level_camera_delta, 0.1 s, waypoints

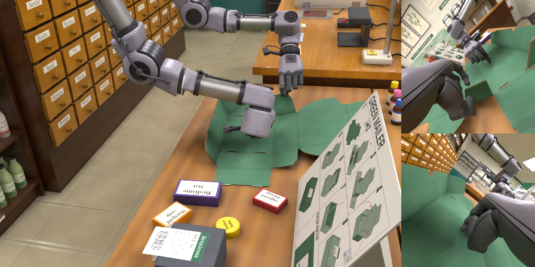R 128 649 1130, 8 90 43, 17 -44 88, 0, tips 21 44 80, 20 39 120, 5 44 75, -11 40 66, -27 38 60. L 240 594 1255, 2 95 -30, 19 29 94, 12, tips 16 -27 108, 23 -66 109, 5 -43 75, -11 -40 66, -27 -37 59. Base. Camera 1504, -3 49 87, 100 6 0

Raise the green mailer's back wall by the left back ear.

R496508498499500500500t501501501i500495497m500500500r500500501l500500501 L497509495500501500497t500500500i500500500m500501500r500500501l499500500 B500499500
